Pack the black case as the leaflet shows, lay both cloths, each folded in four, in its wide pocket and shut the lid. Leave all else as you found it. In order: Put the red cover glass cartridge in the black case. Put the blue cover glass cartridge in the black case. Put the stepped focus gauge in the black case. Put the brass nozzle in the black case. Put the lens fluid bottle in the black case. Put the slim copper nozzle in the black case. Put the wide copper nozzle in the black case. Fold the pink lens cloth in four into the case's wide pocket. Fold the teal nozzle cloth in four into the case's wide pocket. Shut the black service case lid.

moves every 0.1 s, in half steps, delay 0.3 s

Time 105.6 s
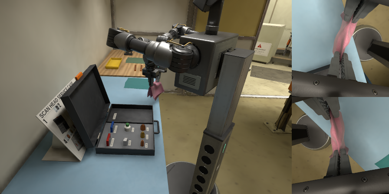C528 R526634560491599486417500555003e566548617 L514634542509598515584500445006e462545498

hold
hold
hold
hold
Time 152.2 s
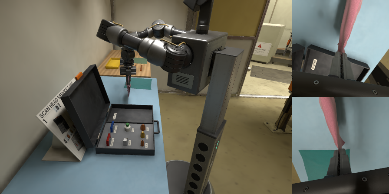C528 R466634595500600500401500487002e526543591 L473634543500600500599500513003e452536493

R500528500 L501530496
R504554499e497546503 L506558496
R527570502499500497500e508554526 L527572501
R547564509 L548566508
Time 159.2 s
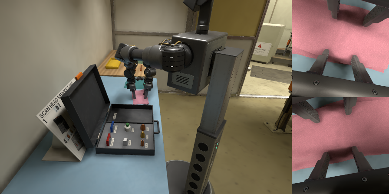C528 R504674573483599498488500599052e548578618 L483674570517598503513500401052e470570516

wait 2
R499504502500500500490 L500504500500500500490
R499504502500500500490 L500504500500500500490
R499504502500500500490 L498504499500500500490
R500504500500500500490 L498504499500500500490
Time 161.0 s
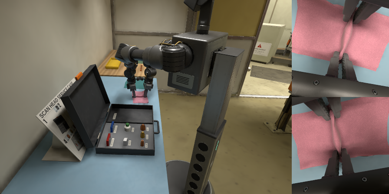C528 R504674572483598498488500599008e548578618 L483674570517599503513500401009e470570516

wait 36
R504504501
R504502501 L498502499
hold
hold
hold
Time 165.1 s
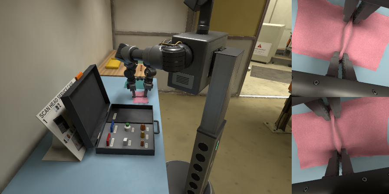C528 R504674572483598498487500599007e548578618 L483674570517599503513500401009e470570516

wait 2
R501502503 L497500501
R503500503
L497498501
R504498501
L498498499
R502500501502500501495
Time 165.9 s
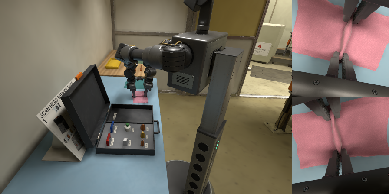C528 R504673572483599498488500599007e549578618 L483673570517599503513500401009e470570516

L498498499
hold
hold
R500500500
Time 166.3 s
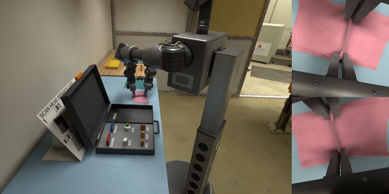C528 R504673573483599498488500599004e549578618 L483673570517599503513500401009e470570516

hold
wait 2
L500500500502514501500
L502500501504528501500
L502500501506534502500e501502498
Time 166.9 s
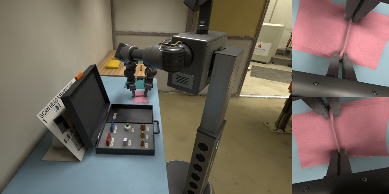C528 R504673573483598498488499599003e548578618 L483673570517599503513500401009e470570516

L503500499506532502500
L501500498504520499500
hold
hold
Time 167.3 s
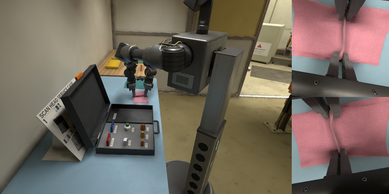C528 R504673573483598498488499599003e548578618 L483673570517599503495503400009e470569516

hold
L500500500497488501505
L500500500496474501500
L500502500494466500500
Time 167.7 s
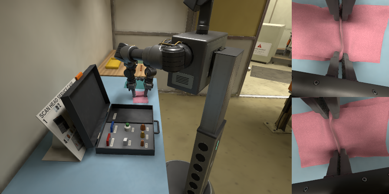C528 R504673573483598498488499599003e548578618 L483673570517598503489505401009e469569516

L500502500494468498500
L502500501496480499500
hold
hold
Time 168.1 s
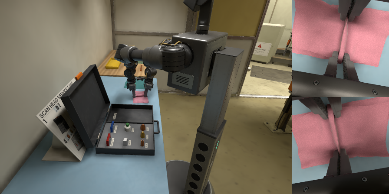C528 R504673573483599498488499599003e548578618 L483673570517599503507502400014e469571515

L501500498500500500500
L501500498500500500493
L500500500500500500493
L502500501500500500493
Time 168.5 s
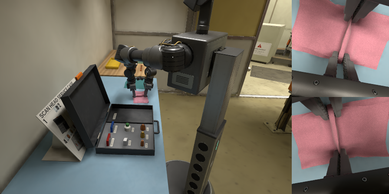C528 R504673573483599498488499599003e548578618 L483673570517599503513501401014e469571515

hold
hold
hold
hold
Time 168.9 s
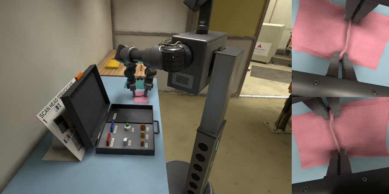C528 R504673573483599498488499599003e548578618 L483673570517599503513501401009e469571515

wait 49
L497500501
hold
hold
hold
L500500500500500500507
hold
hold
hold
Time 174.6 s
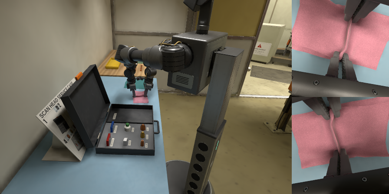C528 R504673573483598498488499599003e548578618 L483673570517599503513501401009e469571515

L496500499
L488500498
L484500497
hold
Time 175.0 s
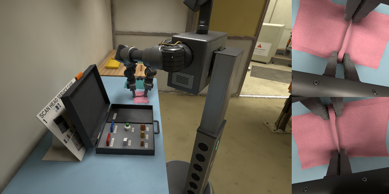C528 R504673573483599498488499599003e548578618 L483673570517598503513500401016e469572515

hold
hold
L500500500500500500492
L500500500500500500492
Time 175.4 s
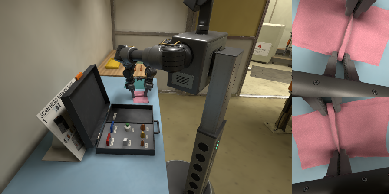C528 R504673573483599498488499599003e548578618 L481673570517598503513500401016e469572515

L500500500500500500492
L500500500500500500494
L500500500500500500495
L500500500500500500495
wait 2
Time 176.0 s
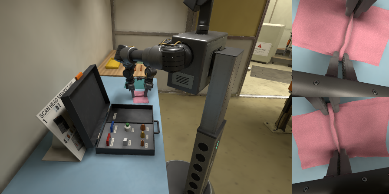C528 R504673573483599498488499599003e548578618 L481673570517598503513500401010e469572515

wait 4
L500498500500500500522
L503498499
L506498500
L512498502
hold
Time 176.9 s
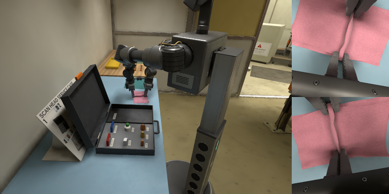C528 R504673573483599498488499599003e548578618 L481673570517598503513500401018e469572515

L506500500
L500504500
L500506500
L500506500
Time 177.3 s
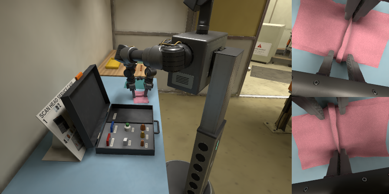C528 R504673573483599498488499599003e548578618 L482673570517598503513500401031e469571515

hold
L500502500500500500497
L500502500500500500490
L500502500500500500490
L500500500500500500497
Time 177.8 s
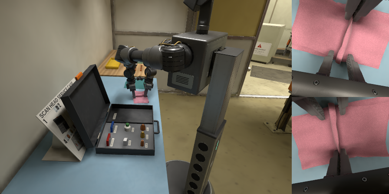C528 R504673573483598498488499599003e548578618 L482674570517598503513500401031e470572515

L500502500500500500490
hold
hold
L500502500500500500505
hold
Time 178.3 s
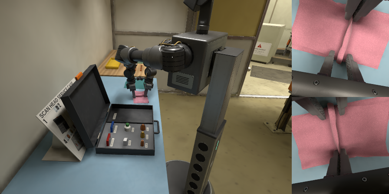C528 R504673573483599498488499599003e548578618 L482674570517598502513500401028e470572516

hold
L501504498
L501504498502500501490
L501504498500500500490
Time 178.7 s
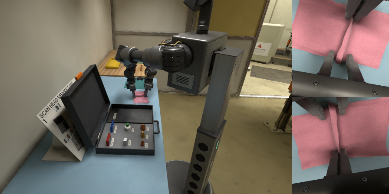C528 R504673573483598498488499599003e548578618 L483674570517599502513500401030e470572516

L500504500500500500490
R500500500 L500504500500500500490
L500506500500500500490
L500504500500500500493
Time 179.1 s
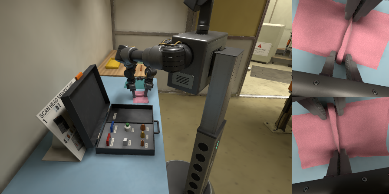C528 R504673573483598498488499599003e548578618 L483674570517599502513500401020e470572515

L500504500500500500494
L498506499500500500495
L498504499500500500495
L498504499500500500495
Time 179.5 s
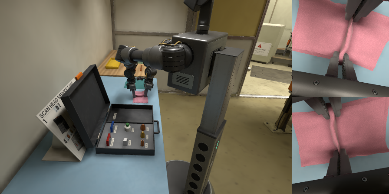C528 R504673573483598498488499599003e548578618 L483674570517599502513500401009e470572516

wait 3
R500496500 L498502499
R500492500 L498498499
R500490500 L498492499
R500486500 L498486499
R500478500 L500478500
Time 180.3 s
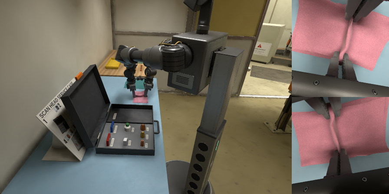C528 R504673572483598498488499599003e548578618 L483674570517599502513500401009e470572516

R500472500 L501472498
R502470501 L501468498
R500470500 L500470500
R500480500 L500482500
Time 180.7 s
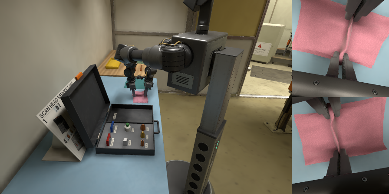C528 R504670573483598498488499599003e548576619 L482671570517599502513500401009e469570515

hold
hold
hold
R500474500498500499500 L501468498
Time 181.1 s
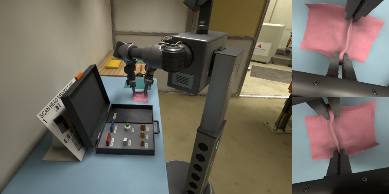C528 R504664573483598498488499599003e548572619 L483666570517599502513500401009e467566514

R499446497498498499500 L503436497500498500500
R501416496498492499500e497432508 L506408489501492498500
R508408490500482500500 L512404477501484498500
R511410485500468500500 L515410461500468500500
R514428477501454498500 L522428446498454499500e452462442
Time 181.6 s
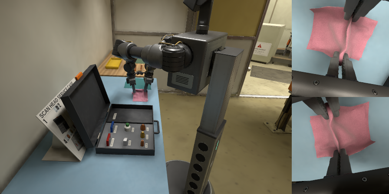C528 R504659573483598497487500599003e548569620 L483660570517599503513500401009e466562513

R515450475501448498500 L529450438499448497500e453476438
R513468473500446500500 L532466437499446497500
R511478472498444499500 L536478436498444499500
R511478472500444500500 L537480439498444499500
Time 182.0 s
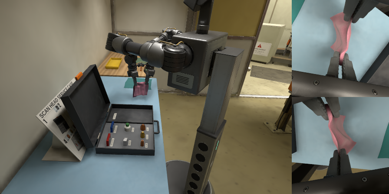C528 R506642570484598494467500594003e549555622 L486642563516599506533501406008e457552504

R510480470500446500500 L538482441500446500500
R508480469500448500500 L536482442500448500500
R505484472500456500500e487482487 L530484453501458498500
R504488480500468500500e490484491 L521488467499468497500
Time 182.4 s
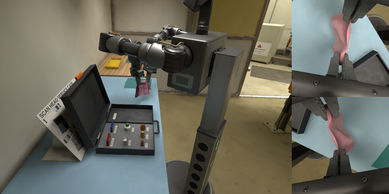C528 R508637564487598488434501575003e548551621 L493637550513598512566501425008e450551494

R503494491498482499500e496492494 L512494483498482499500
R501498498
R499502502500500500500 L502500501
hold
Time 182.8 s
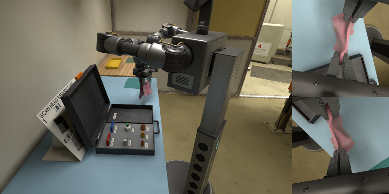C528 R509633559491598485414500551003e546548619 L498633541509598516586500449008e449550491

hold
R501498498
hold
B499500504
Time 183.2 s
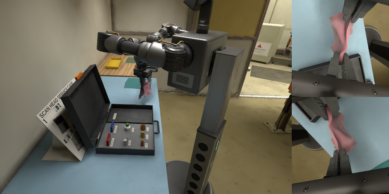C528 R509633559492598484413501549003e546548619 L499633540508598515587500451008e449549492

B496500515
B492500531
B487499547
R501498492 L501498492 B484499560
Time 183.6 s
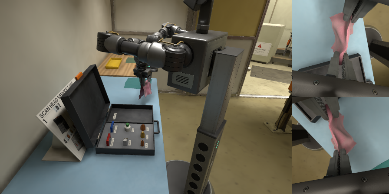C528 R509633558492598484413501549003e545548618 L499633540508598515587500451008e449549491

R501498492 L501498492 B481499569
B480499575
R500500500500498500500 L500500500 B479498578
B480498576
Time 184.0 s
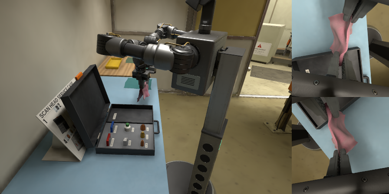C528 R505633546494598483408501538003e534548610 L497633527506598516592500462008e453549473

B481499570
B483499562
L501500503 B486499552
R501500504 B490499538
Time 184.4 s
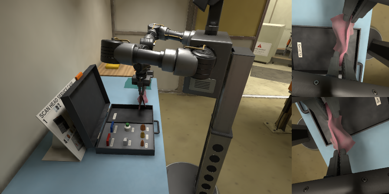C528 R501633523498598483401501517003e515548592 L498633502503598517598500483008e466549440

B494500521
R498500506 L498500506
R498500506
hold
